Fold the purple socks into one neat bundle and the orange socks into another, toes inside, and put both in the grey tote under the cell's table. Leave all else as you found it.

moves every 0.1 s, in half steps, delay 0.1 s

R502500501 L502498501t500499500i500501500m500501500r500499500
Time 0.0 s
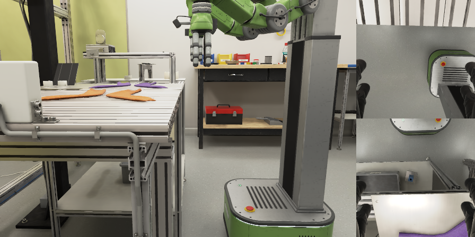C511 R522491578500600500495500400126t518426647i518574647m482574647r482426647e588456607 L519497474500600500505500600126t518574647i518426647m482426647r482574647e584459508

R500500504t500506500i500494500m500494500r500506500 L492498514t500494500i500506500m500506500r500494500
R496500512t500512500i500489500m500489500r500511500 L478496533500502500500t500488500i500512500m500512500r500488500
R494500520t500511500i500489500m500489500r500511500 L460494558500506500500t500489500i500512500m500512500r500488500e480498503
R490500527t500509499i500489499m500489499r500510499 L446492576500506500500t500491500i500511500m500511500r500489500e470500505
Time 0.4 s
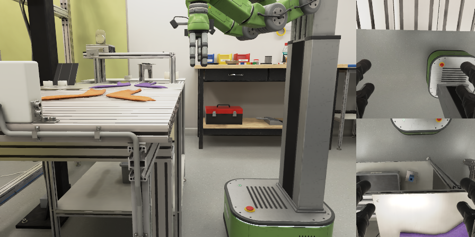C511 R521491579500600500495500400114t518435647i518565647m482565647r482435647e587456607 L515496479500600500506500600114t518565647i518435647m482435647r482565647e583458508

R489500528t500506500i500489500m500489500r500511500 L439492585500506500500t500494500i500511500m500511500r500489500e464496508
R488500530t500505500i500489500m500489500r500511500 L438490587501506503500t500495500i500511500m500511500r500489500e460492511
R489500528t500506500i500488500m500488500r500512500 L440492588501508503500t500495500i500511500m500511500r500489500e457490513
R489500528t500507500i500489500m500489500r500511500 L440492588502508501500t500493500i500511500m500511500r500489500
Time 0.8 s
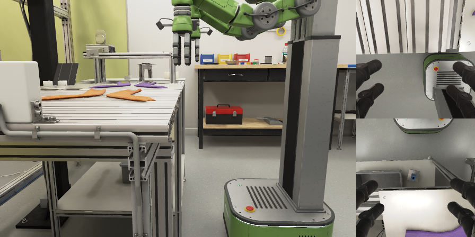C511 R519491585500600500495500400093t518443647i518552647m482552647r482448647e587456608 L503495496500600499511501599092t518556647i518448647m482448647r482552647e576457510

R489500528t500508500i500489500m500489500r500511500 L438492587502506501500t500492500i500511500m500511500r500489500
R488502530t500508500i500488500m500488500r500512500 L438492587502506501500t500491500i500512500m500512500r500488500
R489502528t500508500i500488500m500488500r500512500 L438492587501506503500t500491500i500512500m500512500r500488500
R489500528t500509500i500488500m500488500r500512500 L438490587501508503500t500491500i500512500m500512500r500488500e444476529
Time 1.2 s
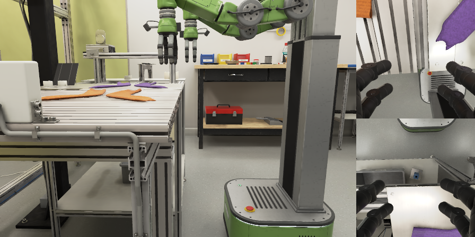C511 R516492592500600500495500400067t518454647i518537647m482537647r482463647e586456609 L488494516501600499516500599066t518545647i518463647m482463647r482537647e562452515

R489500528t500509500i500489500m500489500r500511500e496500503 L438492587501508503500t500492500i500511500m500511500r500489500e443470531
R488500527t500511500i500495500m500495500r500505500e489506503 L438492587501506503500t500490500i500506500m500506500r500494500
R491502525t500512500i500496500m500496500r500504500e489508503 L446494576501506503500t500488500i500504500m500504500r500496500
R491500520t500505500e492502502 L458492557t500495499r500498499
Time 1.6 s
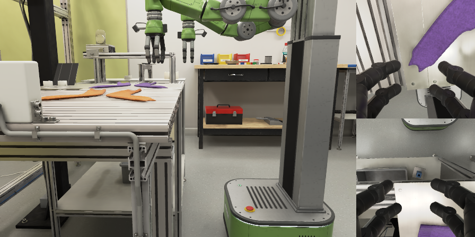C511 R513492597500600500495500400047t518465647i518528647m482528647r482472647e585456610 L477493532501600499520501598047t518535647i518473647m482473647r482527647e552448520

R496496512t500507498i500486496m500486496r500515496e496498503 L475492534t500492498i500514496m500514496r500486496
Rt500503500i500499500m500499500r500501500e497500501 L491496513t500497500i500501500m500501500r500499500
Rt500506499i500493498m500493498r500507498 L502498501502502501500t500493499i500508498m500508498r500492498
Rt500502501i500506502m500506502r500494502 L503498499502502501500t500499501i500494502m500494502r500506502
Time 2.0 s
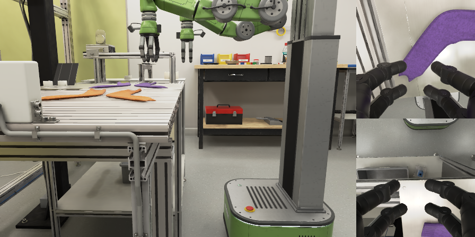C511 R512492599500600500495500400033t518473646i518521646m482521646r482479646e584456610 L472492538500600499522501598032t518527646i518479646m482479646r482521645e546446524

Li500495501m500495501r500505501
Ri500505501m500505501r500495501
hold
B502505500
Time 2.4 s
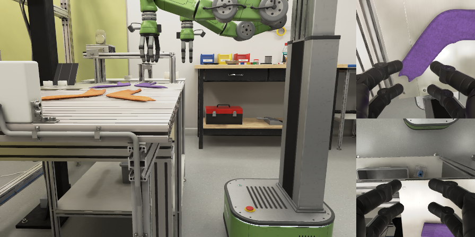C511 R512492599500600500495500400035t518474647i518525647m482525647r482475647e584456610 L472492538500600500522500597036t518526647i518475647m482475647r482525646e546446524

B504513500
B507522500
L500502491 B510531500
B513539501
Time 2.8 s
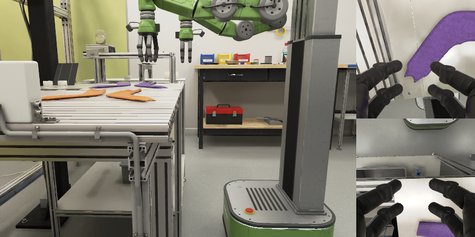C511 R510492594500600500495500400035t518474647i518526647m482526647r482474647e582456606 L470492533500600500522500597036t518526647i518474647m482474647r482526646e544446519

B515547501
B517552500
B519558500
B521562500
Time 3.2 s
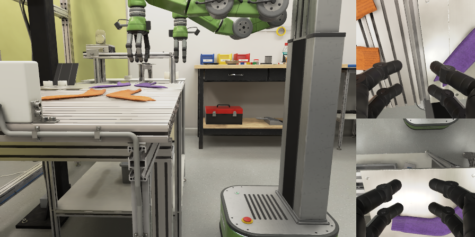C511 R501492570500600500495500400035t518474647i518526647m482526647r482474647e573456581 L461492510500600500522500597036t518526647i518474647m482474647r482526646e535446495

B522566501
B523568500
B522569500
B522569500
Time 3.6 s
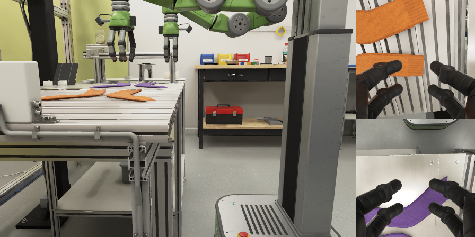C511 R490492543500600500495500400035t518474647i518526647m482526647r482474647e562456554 L450492482500600500522500598036t518526647i518474647m482474647r482526646e524446468

B522567501
B521564501
B520560500
B518554500
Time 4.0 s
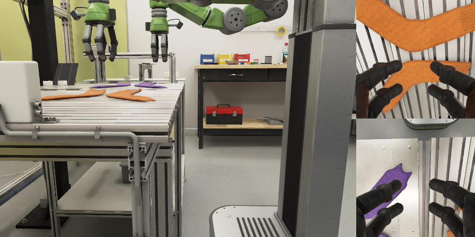C511 R482492519500600500495500400035t518474647i518526647m482526647r482474647e554456534 L442492458500600500522500598036t518526647i518474647m482474647r482526646e517446447

R503500504 B516549500
B514542501
B511534500
B508525500
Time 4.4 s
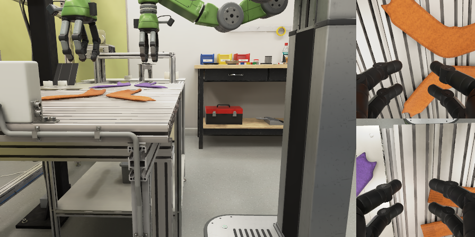C511 R474492499500600500495500400035t518474647i518526647m482526647r482474647e547456513 L434492439500600500522500598036t518526647i518474647m482474647r482526646e509446427

B506517500
B503508500
hold
hold
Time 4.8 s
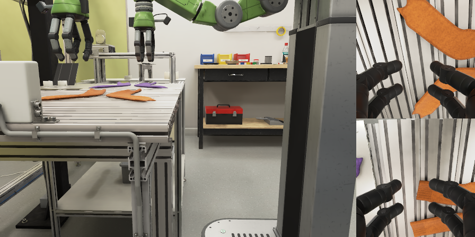C511 R472492494500600500495500400035t518474647i518526647m482526647r482474647e544456506 L432492433500600500522500598036t518526647i518474647m482474647r482526646e506446419

hold
hold
hold
hold
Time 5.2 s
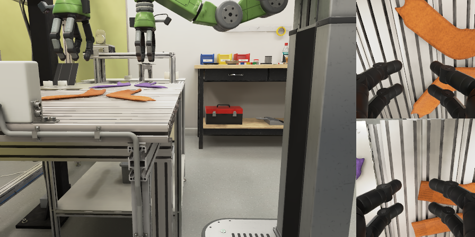C511 R472492495500600500495500400035t518474647i518526647m482526647r482474647e544456506 L432492434500600500522500598036t518526647i518474647m482474647r482526646e506446420

R503506499e498508499 L503506499e498508499
R504522502e498522499 L504520502e498522499
R504538502e498540499 L504538502e497538501
R502548501e498550499 L502548501e497548501
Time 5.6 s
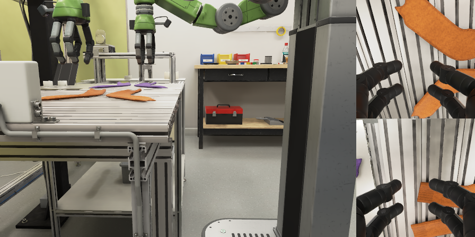C511 R472497494500600500495500400035t518474647i518526647m482526647r482474647e544461506 L432496434500600500522500598036t518526647i518474647m482474647r482526646e506450419

R501552498e498552499 L501552498e498550499
R501548498e498548499 L501546498e498546499
R501534498e498538499 L503534499e497540501
R502516501 L502516501
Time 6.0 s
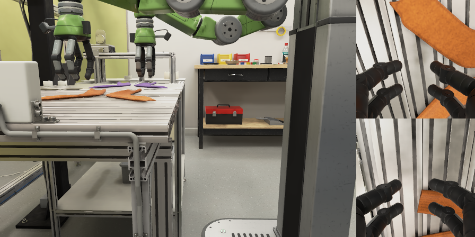C511 R472506494500600500495500400035t518474647i518526647m482526647r482474647e544469506 L432506434500600500522500598036t518526647i518474647m482474647r482526646e506458419

L502504501
hold
hold
hold
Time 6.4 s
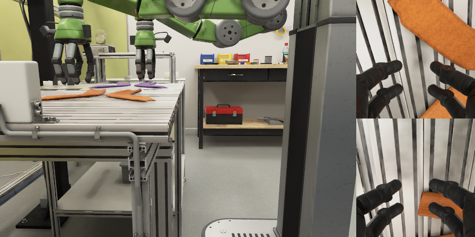C511 R472507494500600500495500400035t518474647i518526647m482526647r482474647e544471506 L432507434500600500522500598036t518526647i518474647m482474647r482526646e506461419

R479498498500498500500 L489498503500510500500
R450498496500494500500 L476498507500520500500
R423498495500490500500 L462498512500530500500
R408500494500488500500 L454500514500536500500
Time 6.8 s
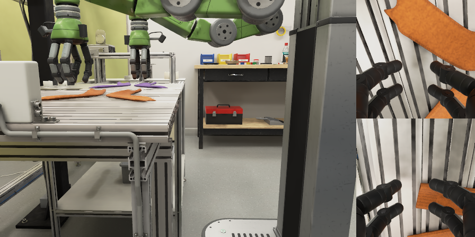C511 R463507494501600500499500400035t518474647i518526647m482526647r482474647e534470505 L428507435500600500534500594036t518526647i518474647m482474647r482526646e501459421

R402496493499488502500e409478488 L452498513500540500500
R402496493500488504500e414466491 L452498513501540503500
R402494493500488504500 L454496514501540503500
R406494493500490504500 L456494515501538503500
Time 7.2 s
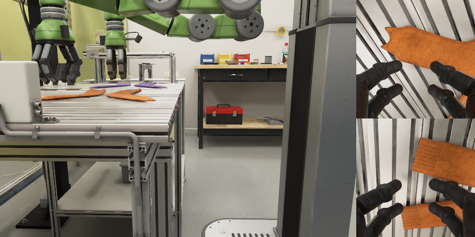C511 R443507492502600500508500400035t518474647i518526647m482526647r482474647e516464502 L417507438501600500559500581036t518526647i518474647m482474647r482526646e492456423

R421494494500492504500 L462494512501532503500
R443498497500494504500 L474498506499522502500
R470498497 L489498503500512500500
L499496502
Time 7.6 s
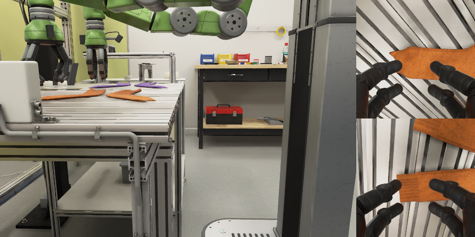C511 R430507492501600500512500401035t518474647i518526647m482526647r482474647e505461501 L411507440501600500572500570036t518526647i518474647m482474647r482526646e486453424

R503498499499498502500
R504496500 L503498499501500503500
hold
hold
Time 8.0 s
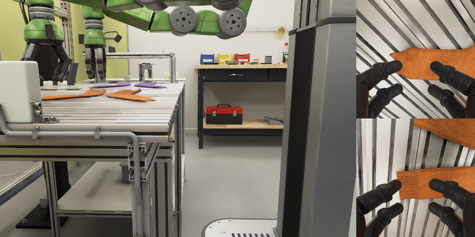C511 R430506491500600500513500401035t518474647i518526647m482526647r482474647e505461501 L410506440500600500573500569036t518526647i518474647m482474647r482526646e486453424

L503498499
hold
hold
R504498500
hold
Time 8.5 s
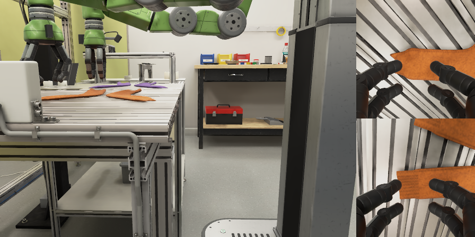C511 R430506491500600500513500401035t518474647i518526647m482526647r482474647e505461501 L410506440500600500573500569036t518526647i518474647m482474647r482526646e486453424

hold
hold
R502518501 L504518500500498500500
R500538500500498500500 L507536499
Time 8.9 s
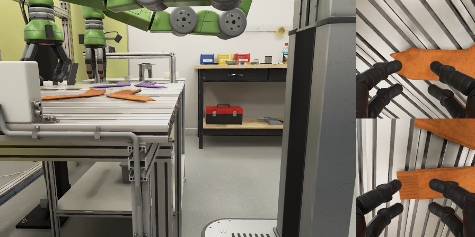C511 R430506491500600500513500401035t518474647i518526647m482526647r482474647e505461501 L410507440500600500572500569036t518526647i518474647m482474647r482526646e486453424

R499548502500496500500 L507546499
R498542499 L504542500500498500500
R502534501 L503532499
R503522499 L503522499
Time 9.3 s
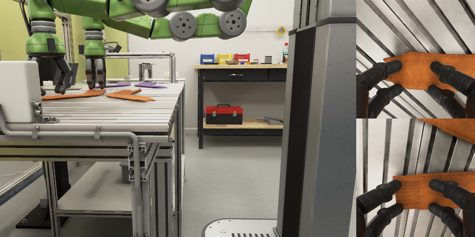C511 R429517491500600500515500401035t518474647i518526647m482526647r482474647e505466501 L411517440501600500571499570036t518526647i518474647m482474647r482526646e487458424

hold
R503502499 L504502500
hold
hold
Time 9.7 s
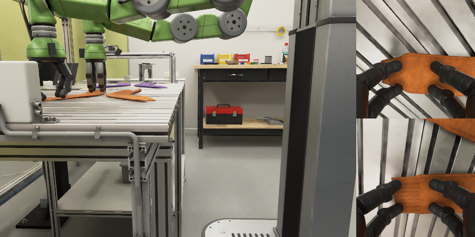C511 R429518491500600500515500401035t518474647i518526646m482526646r482474646e505467501 L411518440500600500571500570036t518526647i518474647m482474647r482526646e487458424

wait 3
Rt500499500 L504498500
hold
Rr500499500
hold
hold
L504502502
R502502501 L504504502
R502506501 L504506500
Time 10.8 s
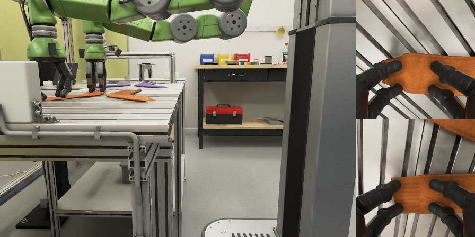C511 R429518491500600500515500401036t518474647i518526646m482526646r482474646e505467501 L411518440500600500571500570036t518526647i518474647m482474647r482526646e487459424

L503510499
R502508501r500499501
hold
Rm500501500
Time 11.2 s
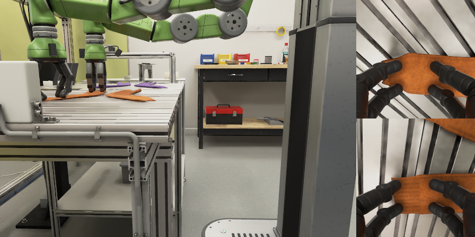C511 R429518491500600500515500401035t518474646i518525646m482526646r482474646e505467501 L411518440500600500571500570036t518526647i518474646m482474646r482526646e487459424

Ri500501500
R503508499t500505500i500496500m500496500r500505500 L504508500t500495500i500505500m500505500r500496500
R503508495 L507508504
R504508493m500496500 L509510505t500495500r500496500
R505508491t500504500i500496500m500496500r500504500 L509508505t500495500i500504500m500504500r500496500
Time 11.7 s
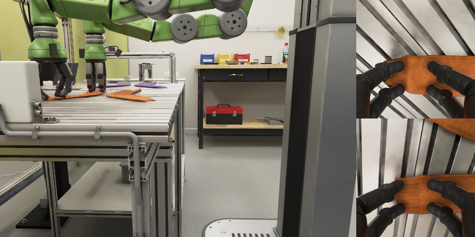C511 R429518491500600500514500401028t518478646i518522646m482523646r482478646e505467501 L412518441500600500571500570027t518522647i518478646m482478646r482522646e487459424

R505508491t500504500i500496500m500496500r500504500 L511508506t500495500i500504500m500504500r500496500
R505508491i500496501m500496501r500504501 L511510506t500496500i500504500r500496500
R505508491t500504501i500497501m500496501r500504501 L509510505t500496501i500504501m500504501r500497501
R503508490i500496501m500496501 L509510505t500496501i500503501m500503501r500497501
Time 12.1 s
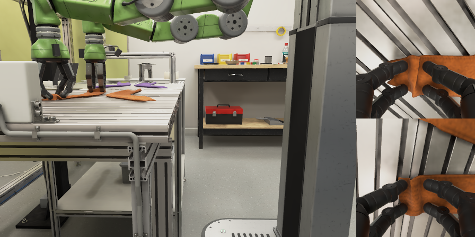C511 R429518490499600500514500401019t518483646i518518646m482518646r482481647e505467500 L413518442500600500571500570017t518516646i518483646m482482646r482517646e488460425

R503510490t500504500i500496500m500495500r500498500 L511510506t500496501i500504501m500503501r500497501
R505510491t500505500i500495500m500495500 L511510506t500495500i500505500m500504500r500496500
R504510493t500505500i500496500m500495500 L509510505t500495500i500505500m500505500r500496500
R503508495i500496500m500496500 Lt500495500i500505500r500496500
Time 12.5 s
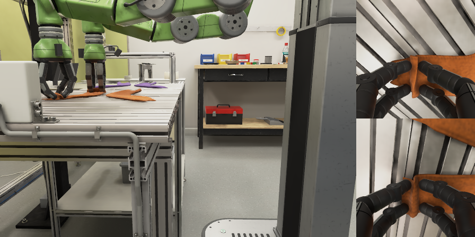C511 R430518488500600500515500401007t518488646i518512646m482511646r482482646e505467500 L414518443499600500571500570005t518509646i518488646m482487646r482512646e489460425

R504508497t500504500i500496500m500496500 Lt500496500i500504500m500504500
Ri500496500m500496500 Lt500495500i500505500m500504500r500496500
Rt500504500i500496500m500496500 L504508497t500499500i500501500
Rt500499500i500495500m500496500 Lt500500499m500505500r500496500
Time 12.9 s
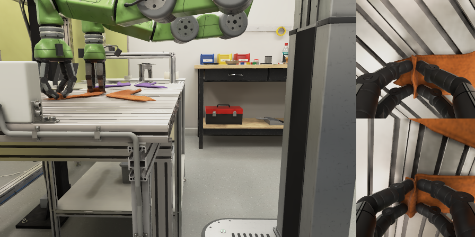C511 R430518487500600500515500401002t518491647i518509647m482506646r482481646e505467499 L414518443499600501571500570002t518507647i518489647m482491647r482509647e490460425

Ri500500499m500495500 Lt500500499m500505500r500495500
Ri500500499m500495500 Lm500506500r500494500
Rt500502500i500496499m500498499r500502500 Lt500496499i500505498m500504498r500495498
Rt500506498i500490497m500494496r500508498 Lt500492497i500511496m500510495r500489495
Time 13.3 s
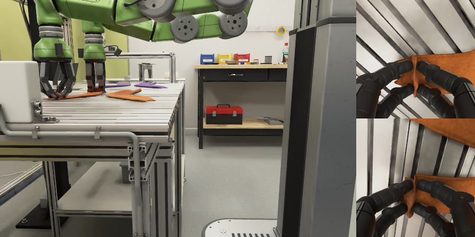C511 R430518487500600500515500401003t518490646i518509646m482502646r482481646e505467499 L414518443500600500571500570002t518507647i518489647m482492648r482509648e489460425

Rt500510496i500485494m500490494r500513496 Lt500488495i500517493m500516492r500484492
Rt500511495i500483492m500489493r500513495 Lm500517492r500483492
Ri500484493m500489494 Li500517492
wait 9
R502506501
R502496501e502492501 L504498500e500492500
R502480501e502476501 L504480500e500474500
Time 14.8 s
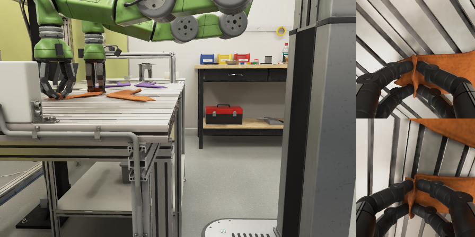C511 R430518487500600500515500401001t518491646i518508646m482501645r482484645e505467499 L414518443500600500571500570001t518507647i518490647m482492647r482509647e490460425

R502458501e500460500 L503460499e499458502
R504444500e498452499 L503446499e497450501
R504442500e498450499 L505444498e497450501
R504452500e496452500 L504450500e497452501
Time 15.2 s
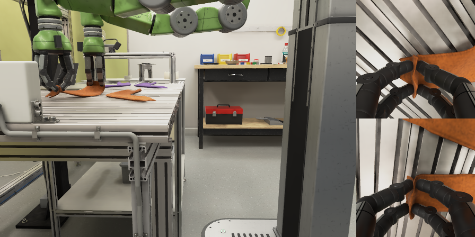C511 R430510487500600500515500401001t518491646i518508646m482501645r482484645e506458500 L414510443500600500571500570001t518507647i518490647m482492647r482508647e490451425

R503466499e496460500 L503464499e497458501
hold
R500496500
hold
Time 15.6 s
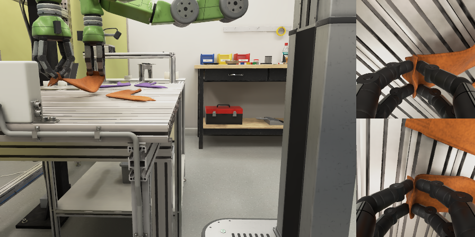C511 R430504487500600500515500401001t518491646i518508646m482501645r482484645e506453500 L414504443500600500571500570001t518507647i518490647m482492647r482508647e490445425

hold
hold
hold
hold
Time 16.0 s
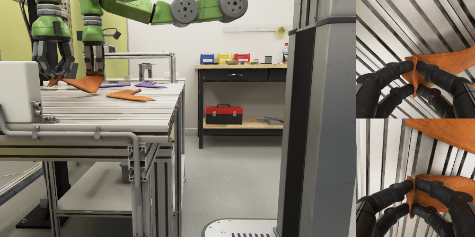C511 R430504487500600500515500401001t518491646i518508646m482501645r482484645e506453500 L414504443500600500571500570001t518507647i518490647m482492647r482508647e490446425

hold
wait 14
R505494496500482500500 L513494498500506500500
R506488492500462500500 L523488492500512500500
R507484488502446501500 L533482486499518502500
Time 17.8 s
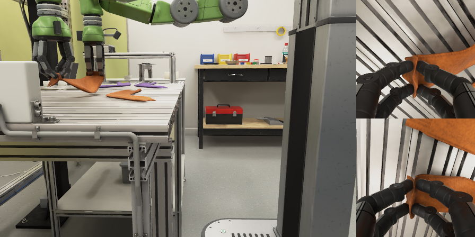C511 R430504487500600500519500402001t518491646i518508646m482501645r482484645e506453499 L415504443500600500572500569001t518507647i518490647m482492647r482509647e491446425

R508480484502434501500 L538480484500522500500
R509480482500428500500 L542482484500524500500
R509482482500428500500 L542484484500524500500
R509486482500430500500 L546486482498524499500
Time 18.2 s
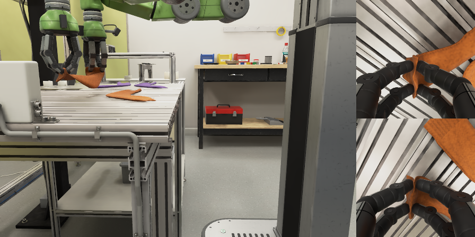C511 R431500484500600500559500420001t519491646i518508646m482501645r482484645e506449498 L422500440499600500582501558001t518507647i518490647m482492647r482508647e497450423

R509486480500428500500 L549486481499524497500
R509486480500428500500 L552486480499524497500
R509486480500428500500 L552488480501526498500
R510488481500428500500 L550490479501524498500
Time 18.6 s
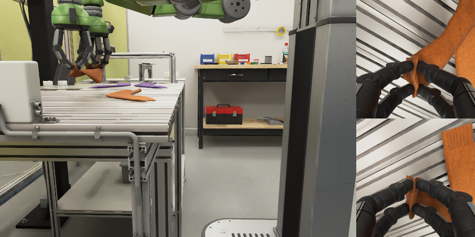C511 R433497480500600500594500465001t519491646i518508646m482501645r482484645e508445496 L433497435499600500591501541001t519507647i518490647m482492647r482508647e508454420

R510488481500428500500e502476492 L550490479499524497500e517504493
R510490481500428500500 L552490480498524499500
R508490481500430500500 L551490482498524499500
R508492484500442500500 L542494484499520497500
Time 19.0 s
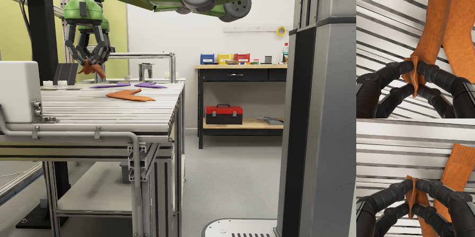C511 R434495476500600500600500510001t519491646i518507646m482501645r482484645e509442495 L442495432499600500596501526001t519507647i518490647m482492647r482508647e515456418

R507490488499458502500 L529492488499514497500
R505496496500478500500 L517498493501508498500
hold
L502500501
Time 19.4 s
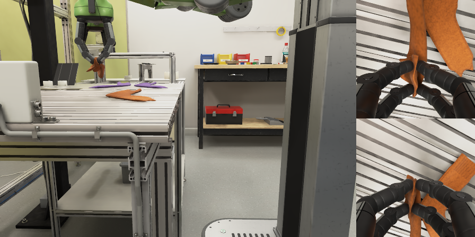C511 R435494473500600500591500540001t519491646i518507646m482501645r482484645e509440494 L448494429499600500599501516001t519507647i518490647m482492647r482508647e521456416

L502498501498500499500
R502498501 L502498501
hold
hold
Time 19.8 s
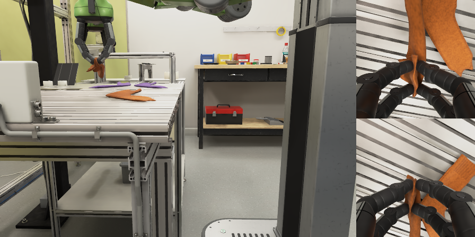C511 R435494473500600500591500540001t519491646i518507646m482501645r482484645e509440494 L448494429500600500599500515001t519507647i518490647m482492647r482508647e520456416

hold
hold
R508502502500480500500 L508502502500518500500
R514504503500458500500 L516506504500540500500
R521508507500440500500 L521510507500560500500
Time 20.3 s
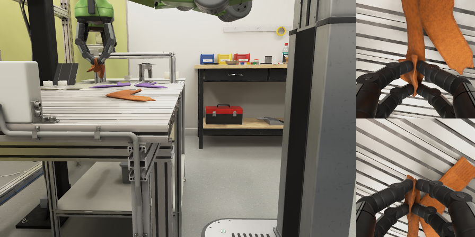C511 R435495473500600500587500549001t519491646i518507646m482501645r482484645e509440494 L449495429500600500600500507001t519507647i518490647m482492647r482508647e521456416

R528512508500428500500 L526512507500572500500
R531518510500422500500 L531516510500578500500
R536524510500424500500 L536524513500578500500
R544532512500430500500 L544532515500570500500
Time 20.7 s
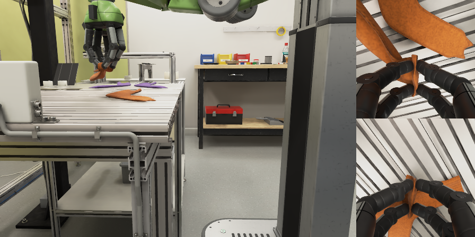C511 R441498475500600500553500585000t519491646i518507646m482501645r482484645e514441495 L454498431500600500590500457001t519507647i518490647m482492647r482508647e525461416

R552540514500442500500 L548540516500558500500
R554542513500464500500 L553542519501536498500i500516493
R557540512500484500500 L555540520501516498500
R557538512 L555536520
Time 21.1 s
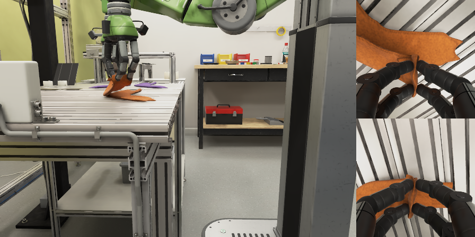C511 R451506477499600500520500598000t519491646i518507646m482501645r482484645e524445498 L464506434500600500570500429001t519507647i518490647m482492647r482508647e533469416

R555536511 L553536519
R536534508 L535534514
R518530505 L517532507
R504520500 L504520502
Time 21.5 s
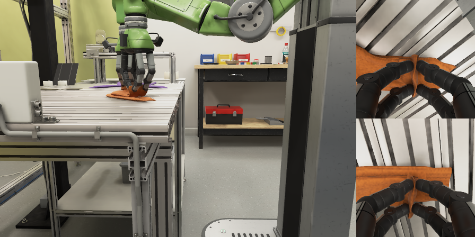C511 R460514480499600500519500598000t519491646i518507646m482501645r482484645e534450501 L473514438500600500570500428001t519507647i518490647m482492647r482508647e542474414

R500508500
hold
L503498499
hold
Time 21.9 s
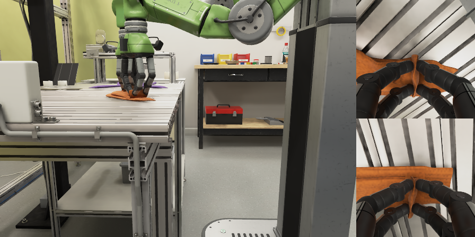C511 R460515479500600500520500598000t519491646i518507646m482501645r482484645e534450501 L473515438500600500570500428001t519507647i518490647m482492647r482508647e543475414

hold
hold
hold
L497482505502504501500
L492464511506510501500
